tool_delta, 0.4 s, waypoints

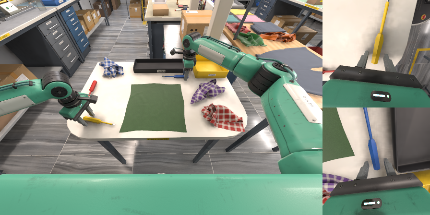R 152 469 619, 0 100 0, 2 0 100, 46. L -343 471 297, -1 100 0, -21 0 -98, 46. Base. Head 0 52. Camera 489, 0 79 61, 100 0 0

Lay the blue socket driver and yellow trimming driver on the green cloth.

R500500501500500501500 L500500500501501499500 B500500500 E496499
